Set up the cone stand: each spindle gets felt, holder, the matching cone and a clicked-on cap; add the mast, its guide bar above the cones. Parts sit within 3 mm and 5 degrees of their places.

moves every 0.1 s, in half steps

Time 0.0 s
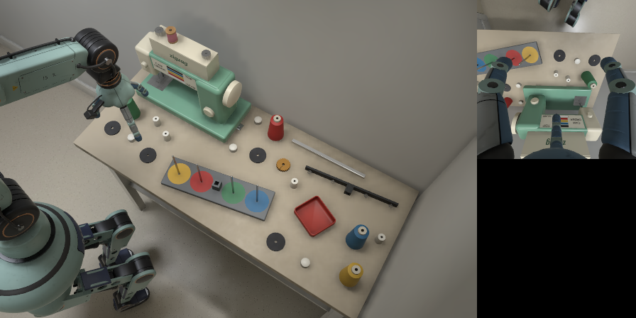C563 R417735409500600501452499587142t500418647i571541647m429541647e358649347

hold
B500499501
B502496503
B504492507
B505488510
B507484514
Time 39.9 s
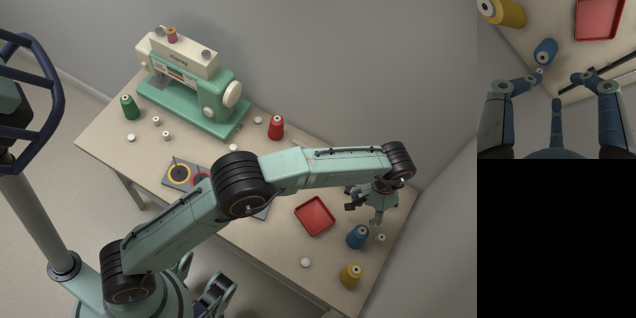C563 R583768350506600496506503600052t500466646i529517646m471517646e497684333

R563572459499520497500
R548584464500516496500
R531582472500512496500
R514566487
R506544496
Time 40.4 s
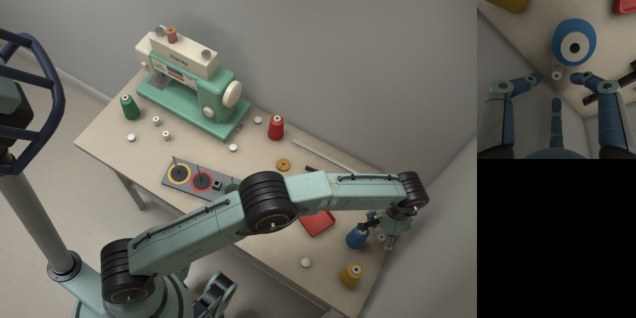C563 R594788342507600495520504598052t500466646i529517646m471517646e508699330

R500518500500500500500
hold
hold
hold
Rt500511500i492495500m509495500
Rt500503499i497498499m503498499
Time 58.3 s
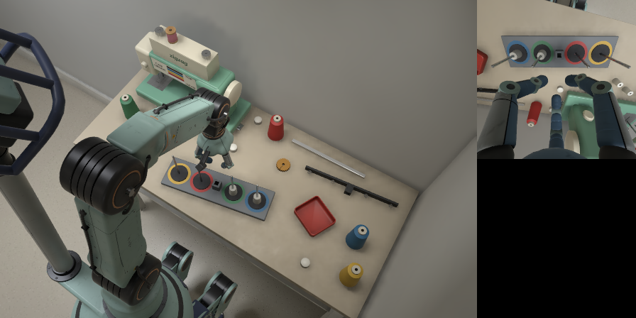C563 R478760388500600500437500578034t500475646i522512646m478512646e441651324

R424520577
R427526576
R428530574
R428532574
R428536574502500501500
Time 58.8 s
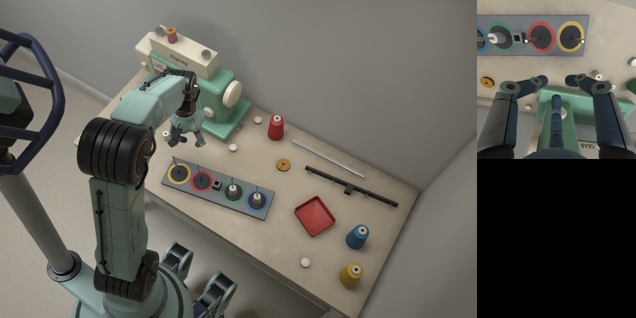C563 R456767410500600499437501578034t500475646i522512646m478512646e443655339

R430538574
R431540571
R429540570
R431542571
R431544571
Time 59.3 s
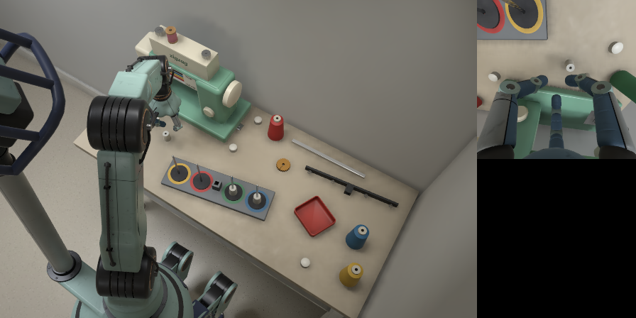C563 R436778429500600499437501578034t500475646i522512646m478512646e438665358

R432546569
R436546564
R450542551
R468536534
R485520515
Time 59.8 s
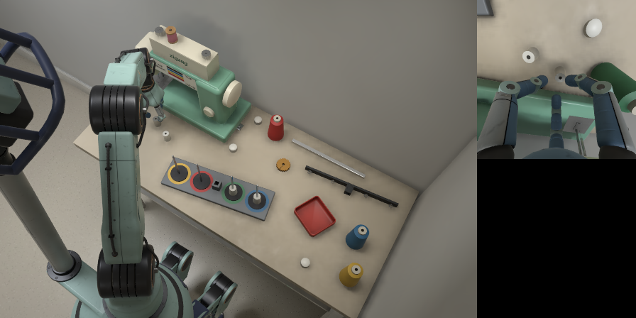C563 R421789444500600499437501578034t500475646i522512646m478512646e432677373

R496506505
hold
hold
R500516496t500502499i498499499m502499499
R498532495t500506498i493497498m507496498
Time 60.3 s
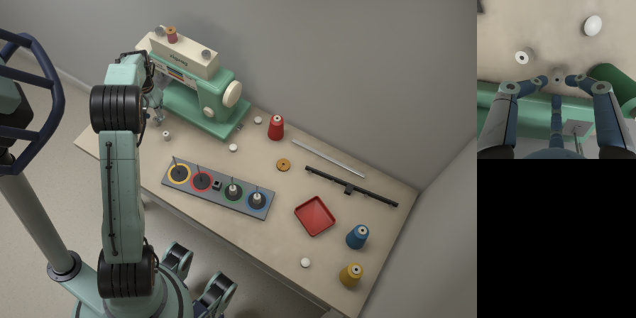C563 R421792444500600500437500578032t500476646i521512646m479512646e431678374

R497538497t500502500i498499500m502499500
R499534497t500504499i495497498m505497498
R501520498t500497501i503501501m498502501
R500506500
Ri503502502m497502502
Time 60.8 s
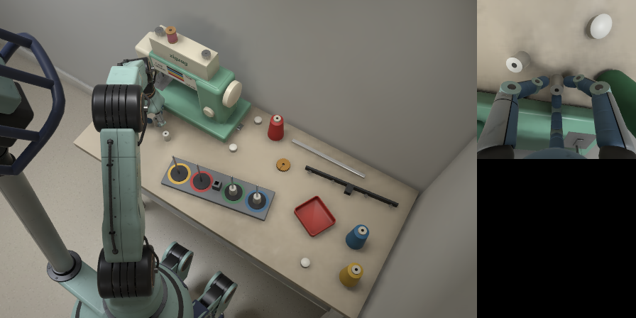C563 R420798444500600500437500578028t500478646i519511645m481511646e431681376

hold
Rt500505501i496498501m504498501
Rt500503500i498499499m502499499
Rt500507497i491495496m509494496
Rt500505500i495497500m504497500
Rt500503501i498499501m502499501
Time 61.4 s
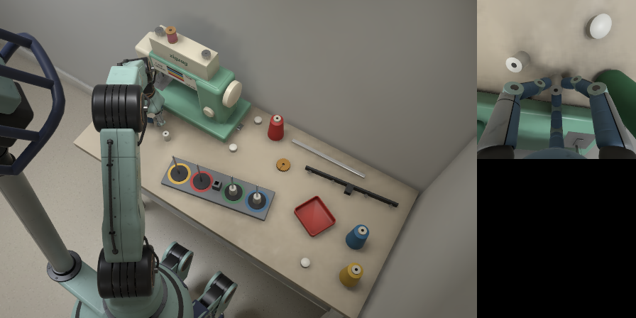C563 R420798444500600500437500578019t500482646i515508645m485508645e431681376

Rt500501499i498499499m502499499
Rt500508495i489494493m511494493
Rt500514492i482489488m518489488
R502496501
R503474499
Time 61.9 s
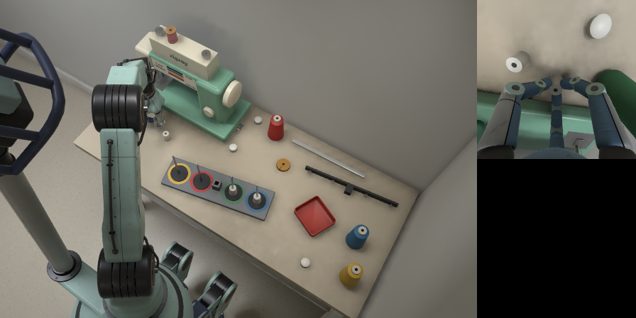C563 R420798444500600500437500578016t500483645i513508645m487508644e431681376

R503448493i484491490
R511428474
R521416455
R531420437
R536426426
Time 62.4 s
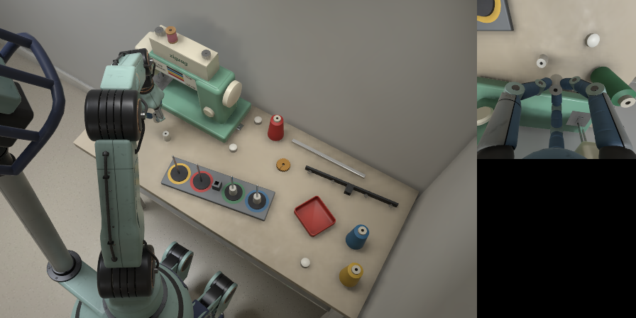C563 R425779435500600500437499578015t500483645i513508644m487508644e434668363

R537434418
R538440414
R541446413
R543452409
R543460408
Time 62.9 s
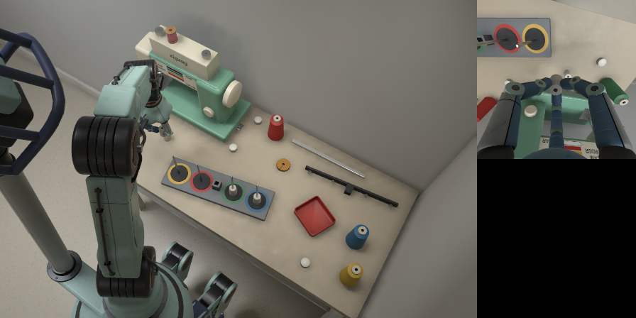C563 R436763412500600501437499578015t500483645i513508644m487508644e439654337

R542470411
R534490430
R523508451i485490490m515489490
R512510477
R503504493
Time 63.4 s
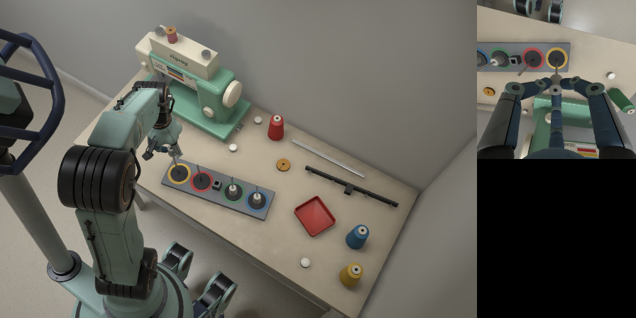C563 R443760396500600500437499578015t500483645i513507644m487507644e439650322

hold
hold
R497510501497502497500
R496518500496502494500
R496520500
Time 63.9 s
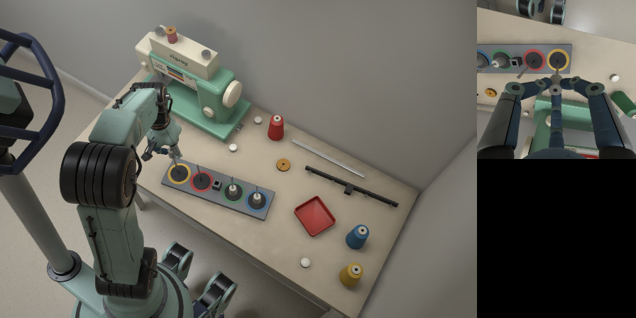C563 R443763395502600498438503578015t500483645i513507644m487507644e439650324

R498520499
R500532500
R500546500
R500560500
R500570500
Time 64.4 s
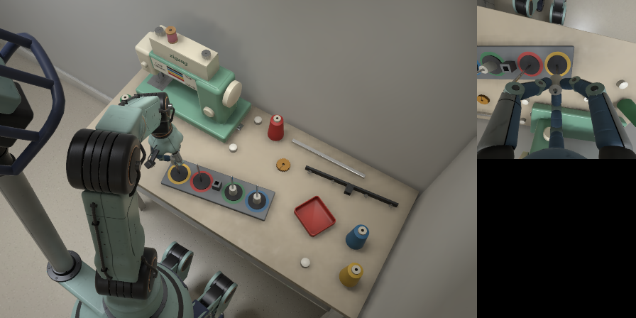C563 R443775395502600498438503578015t500483645i513507644m487507644e440652331

R499574502t500514492i486490491
R499574502500498500500
R500566500
R500554500
R500532500
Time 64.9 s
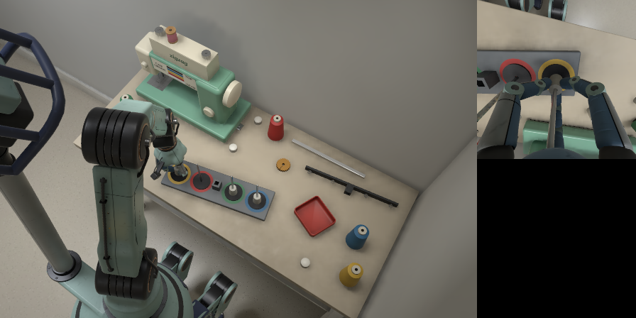C563 R443792395502600498437503578015t500483645i513507644m487507644e441658345

Rm514489491
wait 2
Rt500511495i489493494m511492494
Rt500504498i496497498m504497498
Rt500499500i501500500m499500500
Rt500497500i503501500m497501500
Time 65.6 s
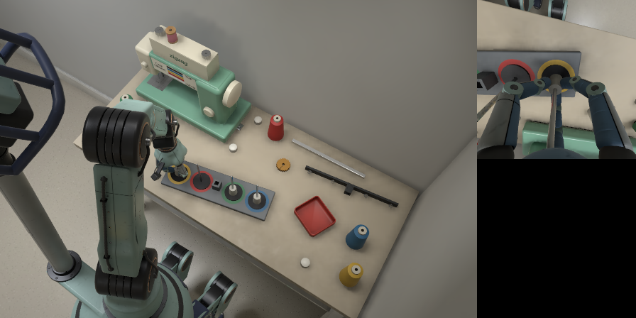C563 R443792395503600498437503578018t500482645i514507645m486508645e441658346

Rt500496500i504502500m496502500
hold
Ri503502500m496502500
Rt500498501i504503501m496503501
Rt500497501m496503501
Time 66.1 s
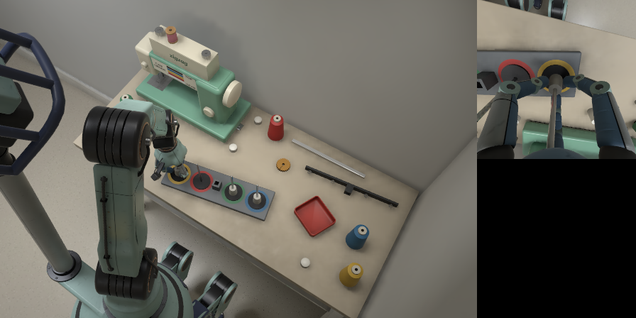C563 R443792395503600498437503578028t500477645i519510645m481510645e441658346

Ri503503501m497502501
R500496500i502502501
R500472500m499501501
R500444500m499501501
R501416498
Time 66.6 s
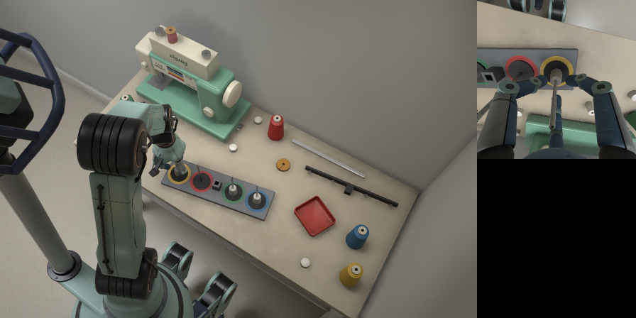C563 R443784395503600498437503578035t500475646i522513646m478513647e441656341

R503402503t500499500
R511408531
R517428562499502502500
R508472588501502503500
R490514600
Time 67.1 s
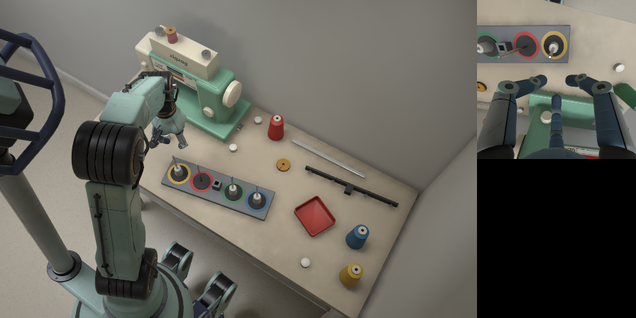C563 R445767410501600499438502578036t500474646i522513646m478513647e440654336

R471542599
R459558587502498501500
R449572570504498502500
R444576555504500502500
R456570533
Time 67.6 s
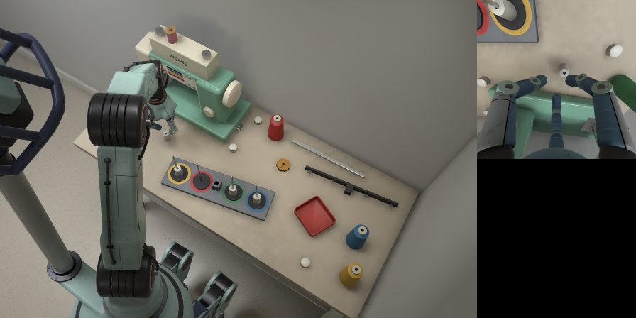C563 R434782428501600499437501578036t500474646i522513646m478513647e438666360

R472558514
R485532505
hold
R500502500
hold
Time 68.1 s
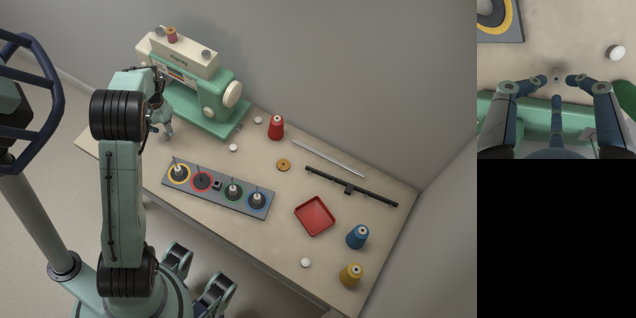C563 R430790430500600500437500578036t500474646i522513646m478513647e436670365

Rm501500500
Rt500504499i495497498m506497498
Rt500503500i499499500m502499500
Rt500504499i494497498m506496498
R500502500t500498501i502501501m499500501
R501514498t500503499i496498499m505497498
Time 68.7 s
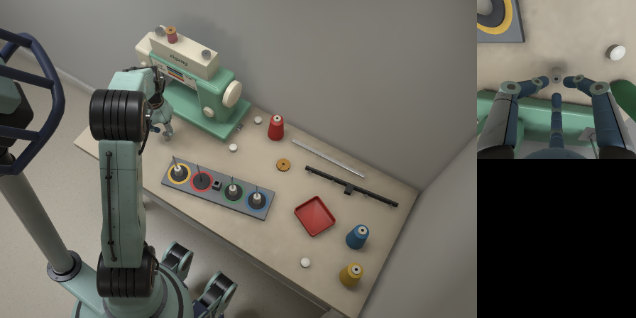C563 R430790430500600500437500578027t500478646i518511645m482510646e436670365

R502530496t500499501i502501502m497502501
R502536496
R501534498
R498520499i501501500
hold
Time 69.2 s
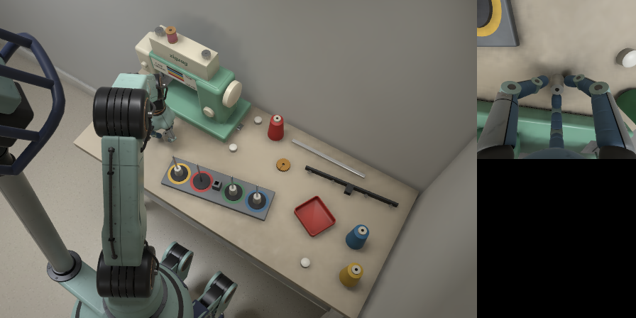C563 R430798429500600500437500578031t500477647i520511647m480512646e436673368

R500500500
hold
Rt500506500i495497500m505497500
Rt500502499i498498499m502499499
Rt500508497i491494496m509494496
Rt500505500i496498500m504498500
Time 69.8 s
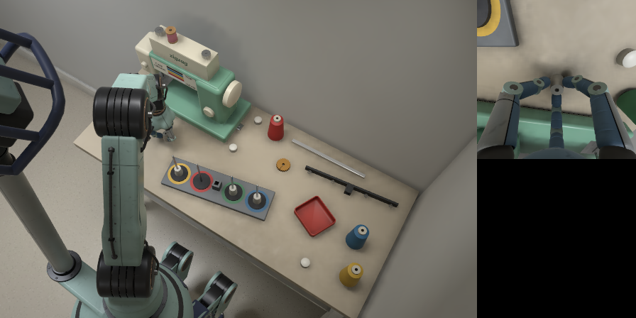C563 R430798429500600500437500578022t500481646i516509645m484510645e436673368

Rt500502501i498499501m502499501
Rt500501499i498499499m502499499
Rt500507495i489493493m511493493
Rt500513492i482489488m518489488
R500496500t500514493
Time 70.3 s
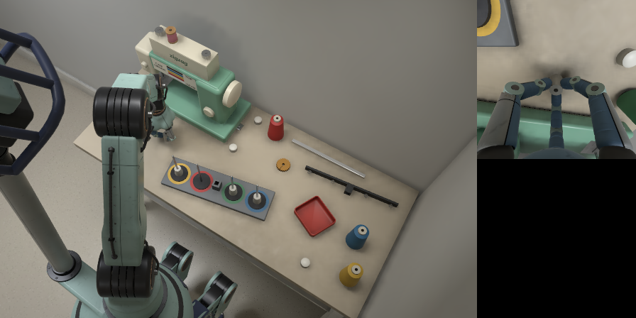C563 R430798430500600500437500578016t500483645i513508645m486508644e436673368

R501474498t500513494m516491490
R504450495
R516428478
R527416462
R540418447
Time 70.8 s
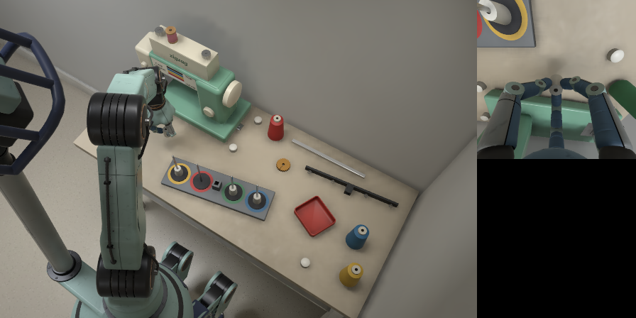C563 R433783425500600500437500578016t500483645i513508644m487508644e438665358

R548426438
R551434430
R553440427
R555446426
R559452423
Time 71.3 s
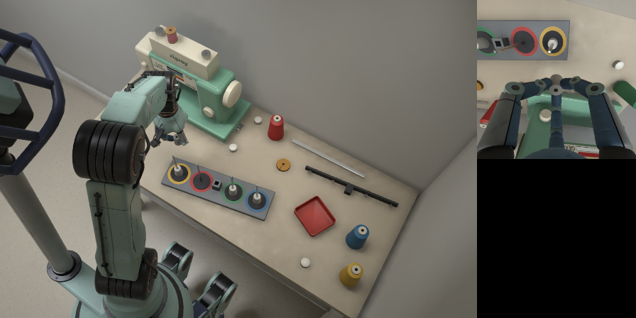C563 R445767409500600501437499578016t500483645i513508644m487508644e440653334

R559458421
R557468422
R545490439
R532510459
R519512480
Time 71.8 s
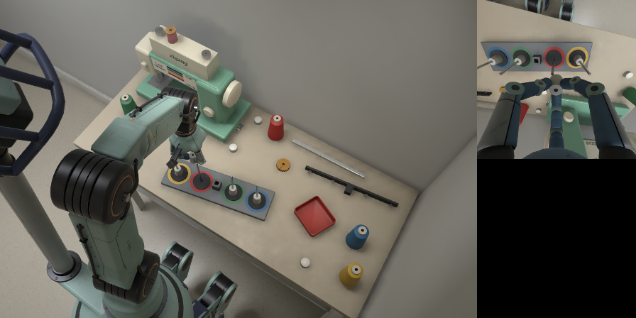C563 R460760389500600501437499578016t500483645i513508644m487508644e438649318

hold
hold
hold
R499508502497500501500
R499518502
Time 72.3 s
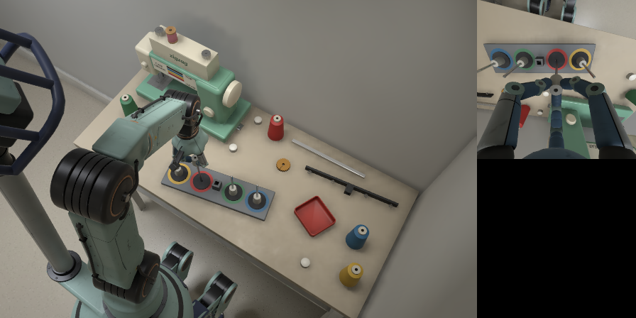C563 R461761388500600500437500578016t500483645i513508644m487508644e438650319

R499520502498500499500
R498522499
R498534499
R500548500
R500562500t500513493i485489490
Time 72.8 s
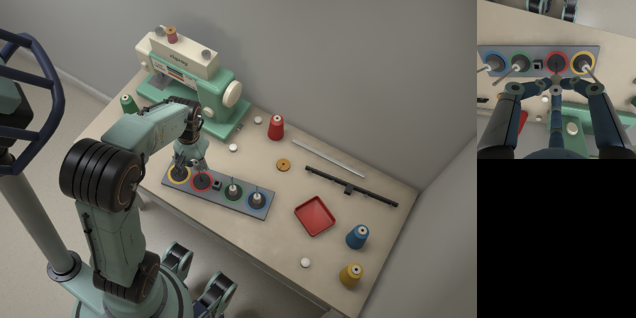C563 R461770388500600499437501578016t500483645i513507644m486508644e440651325

R499570502
R499572502
R500570500
R500564500
R499554502
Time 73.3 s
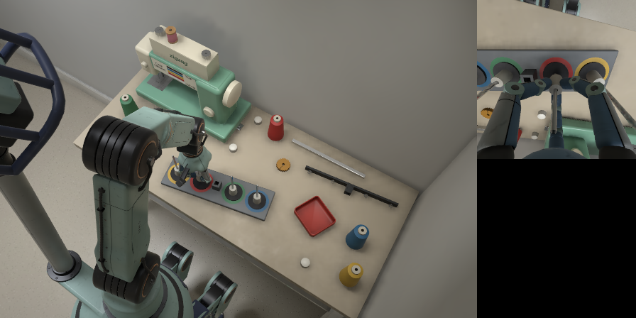C563 R461789388501600499438501578016t500483645i513507644m487508644e445656339

R498530499
Rm515491492
hold
hold
Rt500510495i488492493m512493493
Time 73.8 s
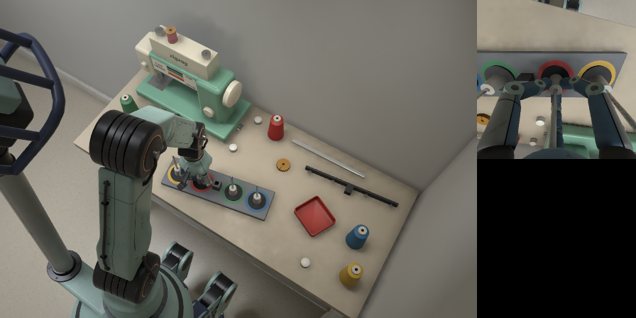C563 R461792388501600499438501578016t500483645i513507644m486507645e446657342

Rt500504499i496497498m504498498
Rt500499500i501501500m499501500
Rt500497500i503502500m497502500
Rt500495500i504502500m496502500
Rt500485500i514508501m486508501
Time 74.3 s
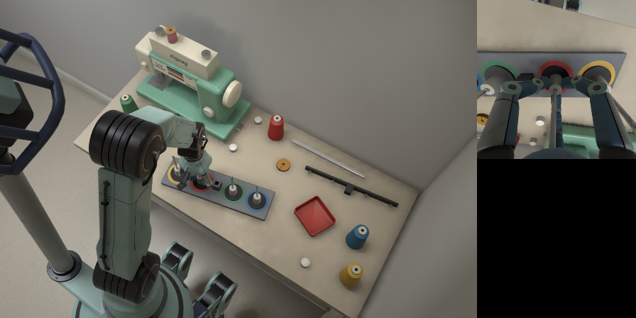C563 R461792388501600499438501578025t500478645i517509645m483509645e446657342

Rt500487501
R502500501i510506501m491506501
Rm496503501
Ri502502501
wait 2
R500496500
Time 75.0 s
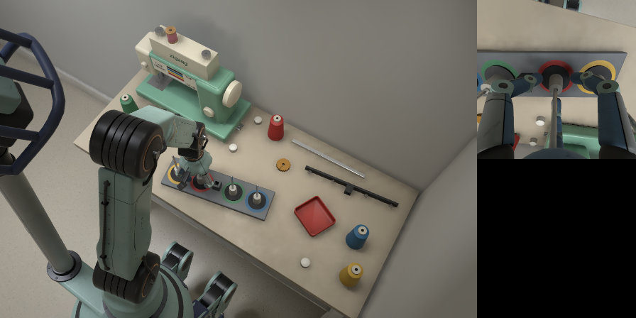C563 R461792388501600499438501578052t500466646i529517647m471517647e446657342

R500474500
R500450500
R498424499
R503404497
R519400491
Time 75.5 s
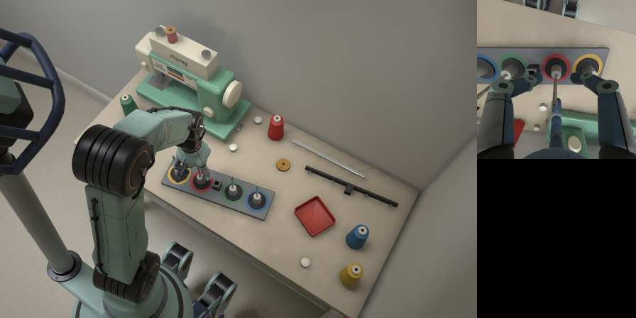C563 R461777388501600499437501578052t500466646i529517647m471517647e442652329

R538410481
R563432474
R583452468
R592470463
R595480460
